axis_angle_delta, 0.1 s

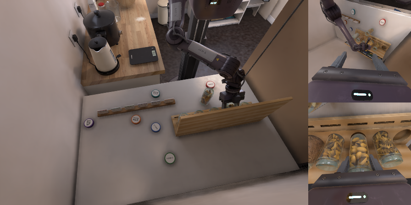R 652 -12 120, 49 6 -87, -11 99 0, 58. L 333 68 543, 46 -45 -76, -9 83 -54, 80. Base. Camera 971 -427 862, -50 1 -87, 10 99 -4

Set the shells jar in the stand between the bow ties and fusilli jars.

right position: 0.3 0.0 -0.7; gripper: 4.9
left position: 0.0 0.0 0.0; rotation: 0.99 0.15 -0.06 0.1
base: 0.0 0.0 0.0
